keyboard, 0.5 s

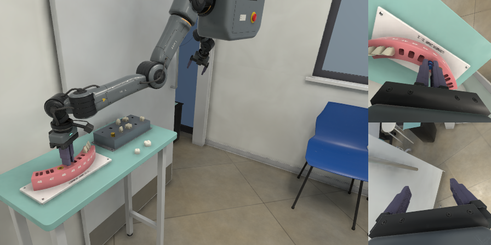R 99 405 1714, -26 84 48, 93 35 -10, 94. L -385 536 785, 0 100 1, -15 1 -99, 11. Base. Camera 618, 2 42 91, 100 -6 0

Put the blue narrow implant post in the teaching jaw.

L> e58 x11
